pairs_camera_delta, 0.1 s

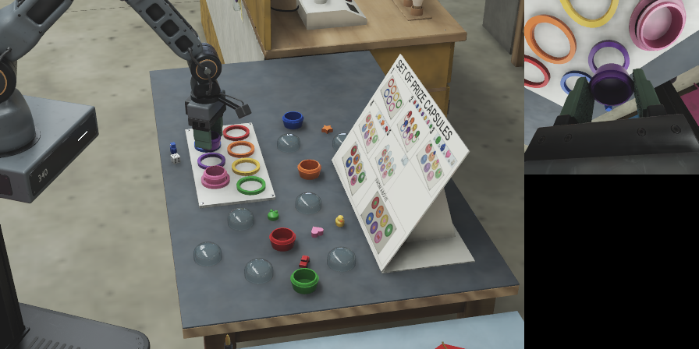R -123 -87 1990, 2 84 54, -36 51 -78, 52. Base. Camera 1084, -2 -84 -55

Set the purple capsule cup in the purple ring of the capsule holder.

position x=+2 y=+1 z=+5 rotation rx=+0.3 ry=+0.1 rz=-0.1 grip=-3 | base forward=+0 left=+0 turn_left=+0.0
